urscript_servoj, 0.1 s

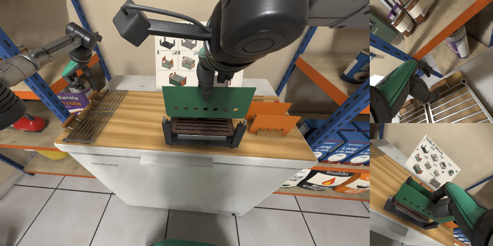R joints 121 33 -83 128 68 -96 90, 430 -11 218, 17 0 -99, 99 3 17, 0, tips 16 41 123, 24 51 126, 6 51 125, -10 43 56, -22 42 51. L joints 101 37 -89 39 55 -93 91, 657 484 76, -1 -4 -100, 0 -100 4, 48, tips 15 -15 124, 24 -78 125, 7 -78 125, -10 -40 66, -21 -39 59. Torso joints 201. Base. Head 5 36. Camera 164 8 399, 69 8 -72, 9 -100 -2
servoj([2.1055, 0.5814, -1.4442, 2.2280, 1.1859, -1.6769, 1.5742]) # right
rq_move(255) # right
set_thumb([0.016, 0.041, 0.123]) # right
set_index([0.024, 0.051, 0.126]) # right
set_middle([0.006, 0.051, 0.125]) # right
set_ring([-0.010, 0.043, 0.056]) # right
set_little([-0.022, 0.042, 0.051]) # right
servoj([1.7618, 0.6379, -1.5558, 0.6819, 0.9518, -1.6171, 1.5910]) # left
rq_move(128) # left
set_thumb([0.015, -0.015, 0.124]) # left
set_index([0.024, -0.078, 0.125]) # left
set_middle([0.007, -0.078, 0.125]) # left
set_ring([-0.010, -0.040, 0.066]) # left
set_little([-0.021, -0.039, 0.059]) # left
set_torso([0.201])
set_base([0.000, 0.000, 0.0000])
set_head([0.0943, 0.6255])

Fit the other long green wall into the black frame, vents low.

servoj([2.0844, 0.5913, -1.4568, 2.2432, 1.1597, -1.6584, 1.5801]) # right
set_thumb([0.025, 0.092, 0.081]) # right
set_index([0.014, 0.019, 0.104]) # right
set_middle([0.003, 0.023, 0.104]) # right
set_ring([-0.010, 0.042, 0.056]) # right
servoj([1.7619, 0.6400, -1.5558, 0.6855, 0.9519, -1.6180, 1.5924]) # left
set_index([0.024, -0.079, 0.125]) # left
set_base([0.000, 0.000, -0.0003])
